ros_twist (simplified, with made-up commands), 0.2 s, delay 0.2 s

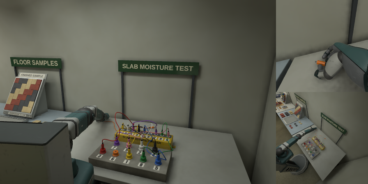R 926 118 3, 52 59 -62, 76 -65 0, 15, tips 17 26 106, 17 69 108, 6 43 74. Base. Camera -420 -315 597, 96 9 -25, 9 -100 0

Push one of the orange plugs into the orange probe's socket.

twist: {linear: {x: 0.000, y: 0.000, z: 0.000}, angular: {x: 0.00, y: 0.00, z: 0.00}}
gripper: {position: 0.010}
thumb: {thumb_x: 0.000, thumb_y: 0.021, thumb_z: 0.000}
index: {index_x: 0.001, index_y: -0.024, index_z: 0.000}
middle: {middle_x: 0.000, middle_y: 0.000, middle_z: 0.000}
cmd_vel: {linear: {x: 0.000, y: 0.000}, angular: {z: 0.00}}
